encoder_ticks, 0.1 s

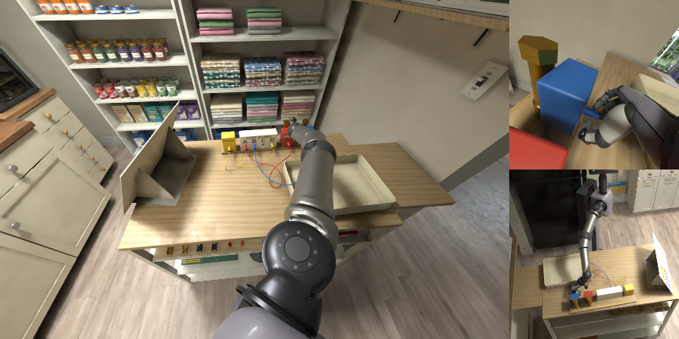R joints 81 85 56 39 74 55 -45, 215 -798 886, 23 -41 -88, -88 -47 0, 12, tips 14 22 90, 15 57 92, 5 37 62, -8 34 58. Torso joints 802. Base. Head -58 49. Camera 91 -69 1472, 34 -56 -75, -85 -52 0
2965,3010,2686,2487,2889,2672,1536,12,14,22,90,15,57,92,5,37,62,-8,34,58,802,0,0,2048,1383,2604

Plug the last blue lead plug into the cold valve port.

3028,3058,2715,2553,2800,2721,1545,13,14,22,90,14,58,91,5,37,63,-8,34,57,802,0,0,2048,1383,2604
